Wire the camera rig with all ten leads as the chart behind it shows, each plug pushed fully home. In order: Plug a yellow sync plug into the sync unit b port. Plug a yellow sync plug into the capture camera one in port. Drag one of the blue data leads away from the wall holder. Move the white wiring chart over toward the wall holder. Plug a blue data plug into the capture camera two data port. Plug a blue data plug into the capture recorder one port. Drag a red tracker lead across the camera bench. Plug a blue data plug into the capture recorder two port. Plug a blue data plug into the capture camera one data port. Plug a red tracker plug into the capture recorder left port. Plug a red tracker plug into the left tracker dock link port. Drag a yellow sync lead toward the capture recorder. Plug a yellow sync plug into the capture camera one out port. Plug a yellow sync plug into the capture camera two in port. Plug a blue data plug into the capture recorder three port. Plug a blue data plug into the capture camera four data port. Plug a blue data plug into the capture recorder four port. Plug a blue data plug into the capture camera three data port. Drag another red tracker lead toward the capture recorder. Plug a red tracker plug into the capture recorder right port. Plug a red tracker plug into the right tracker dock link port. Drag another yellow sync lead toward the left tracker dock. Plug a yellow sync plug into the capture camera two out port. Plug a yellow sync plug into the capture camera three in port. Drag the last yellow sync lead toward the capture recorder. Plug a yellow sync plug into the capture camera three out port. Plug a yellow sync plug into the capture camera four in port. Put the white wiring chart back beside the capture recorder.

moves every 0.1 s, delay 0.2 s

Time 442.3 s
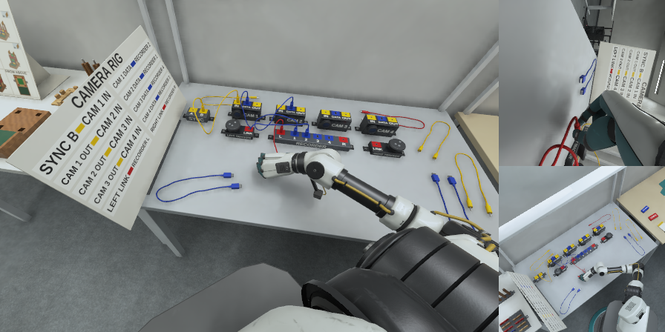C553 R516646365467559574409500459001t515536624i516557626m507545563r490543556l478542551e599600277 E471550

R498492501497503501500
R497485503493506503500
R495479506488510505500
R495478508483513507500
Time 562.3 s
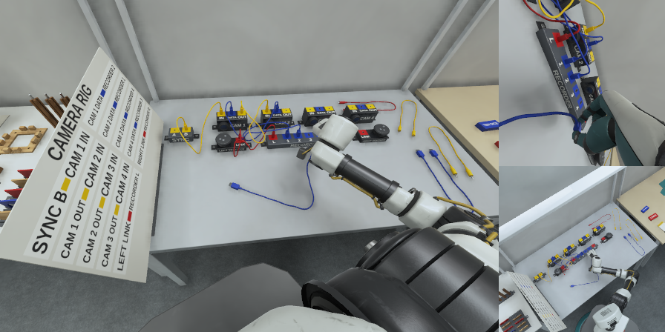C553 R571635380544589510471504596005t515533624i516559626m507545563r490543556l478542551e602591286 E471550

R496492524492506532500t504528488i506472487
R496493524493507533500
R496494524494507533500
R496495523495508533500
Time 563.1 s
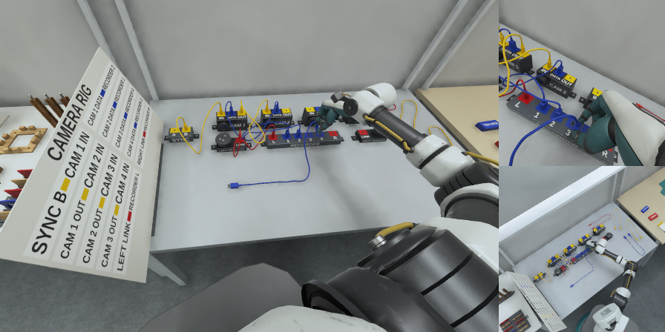C553 R565632398461592493486502599004t515533624i516559626m507545563r490543556l478542551e600582297 E471550

R498509509499506517500
R498506504t502513496
R499502501500501503500
R499498499
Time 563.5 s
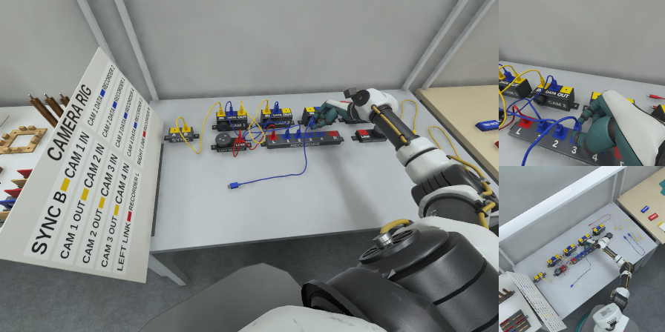C553 R564635403440580496494500600005t515533624i516559626m507545562r490543556l478542551e596586299 E471550

hold
hold
hold
R500498498
R500497497
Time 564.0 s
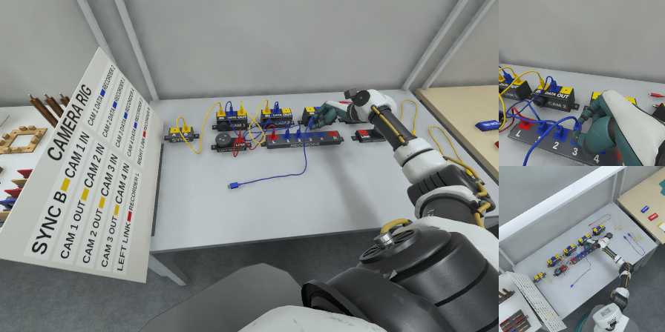C553 R564635403439580496494500600005t515533624i516559626m507545562r490543556l478542551e595588300 E471550

R500497496
hold
hold
hold
R499504499500500502500
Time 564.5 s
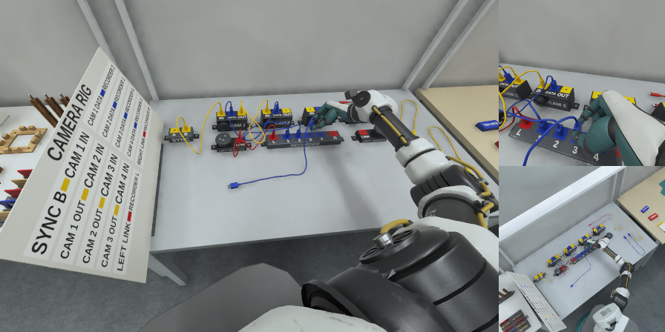C553 R564635402440580496494500600005t515533624i516559626m507545562r490543556l478542551e596587299 E471550

R499510499501500504500
R499512499
R500508499
R499506499
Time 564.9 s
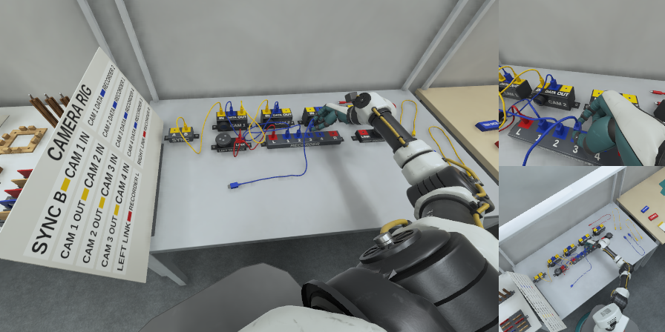C553 R564638403437577497494499600005t515533624i516559626m507545562r490543556l478542551e594589300 E471550

R499505498500500500500
R499504498
R500501498
R500500498
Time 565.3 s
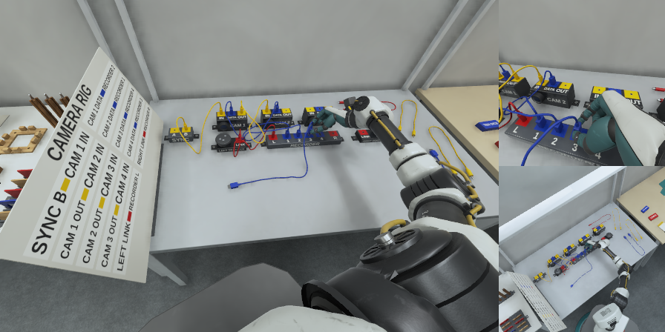C553 R564641403437577497494499600005t515533624i516559626m507545562r490543556l478542551e593591300 E471550

hold
Rt501515495i503485495m500500501
Rt501517494i503483494
R499499499t501520493i503480492
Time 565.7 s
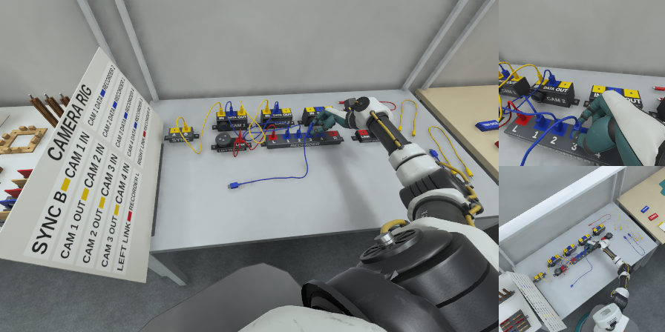C553 R564641403437577497494499600005t516533624i516559626m507545562r490543556l478542551e593591300 E471550

Rt502522492i504477491
Rt503525490i505475489
R499500498t503529488i506471487
R499502498
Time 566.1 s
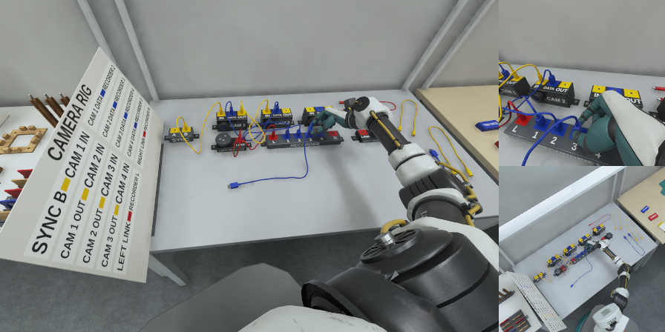C553 R564641403437577497494499600004t515533624i516559626m507545563r490543556l478542551e592591300 E471550

R499504498
R499505498i506471486
R499506498
R499506498
